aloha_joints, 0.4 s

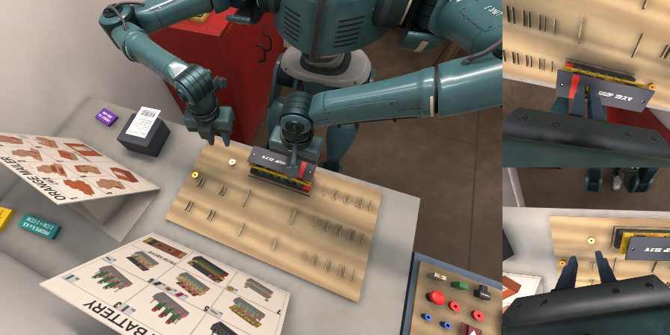R joints 87 50 -87 119 -91 91 -125, 389 -180 141, 0 1 -100, -24 97 1, 34. L joints 112 16 -118 109 -75 64 84, 381 30 121, 0 1 -100, -1 -100 -1, 7. Torso joints 398. Base. Camera 663 97 701, -37 -26 -89, -38 92 -11
[1.962, 0.274, -2.067, 1.905, -1.313, 1.109, 1.464, 0.07, 1.512, 0.876, -1.514, 2.083, -1.593, 1.595, -2.179, 0.31, 0.398, 0.000, 0.000, 0.000]

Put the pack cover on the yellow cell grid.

[1.965, 0.278, -2.068, 1.920, -1.320, 1.105, 1.475, 0.00, 1.513, 0.876, -1.514, 2.084, -1.593, 1.595, -2.178, 0.31, 0.398, 0.000, 0.000, 0.000]
